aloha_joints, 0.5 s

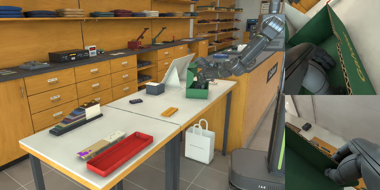R joints 12 19 -45 95 -100 -36 117, 557 -43 1039, 92 20 -33, 32 7 95, 0, tips 13 34 103, 17 46 103, 4 46 104, -10 46 102, -23 43 91. L joints 36 19 -62 67 67 -45 -45, 489 15 814, 0 -1 -100, -29 96 -1, 44, tips 11 -10 104, 17 -66 105, 4 -67 105, -11 -68 102, -23 -70 92. Torso joints 860. Base. Camera 298 1811 1372, 34 -89 -31, -94 -35 -3
[0.623, 0.325, -1.081, 1.174, 1.176, -0.785, -0.778, 0.54, 0.011, -0.010, 0.104, 0.017, -0.066, 0.105, 0.004, -0.067, 0.105, -0.011, -0.068, 0.102, -0.023, -0.070, 0.092, 0.208, 0.332, -0.787, 1.652, -1.745, -0.630, 2.033, 0.00, 0.013, 0.034, 0.103, 0.017, 0.046, 0.103, 0.004, 0.046, 0.104, -0.010, 0.046, 0.102, -0.023, 0.043, 0.091, 0.860, 0.000, 0.000, 0.000]

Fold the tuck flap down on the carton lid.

[0.610, 0.317, -1.074, 1.141, 1.207, -0.763, -0.827, 0.52, 0.013, -0.012, 0.105, 0.018, -0.067, 0.105, 0.004, -0.067, 0.105, -0.010, -0.069, 0.102, -0.023, -0.070, 0.092, 0.178, 0.339, -0.798, 1.669, -1.753, -0.647, 2.036, 0.38, 0.013, 0.016, 0.104, 0.017, 0.069, 0.105, 0.004, 0.063, 0.105, -0.010, 0.063, 0.102, -0.023, 0.067, 0.091, 0.859, 0.000, 0.000, 0.001]
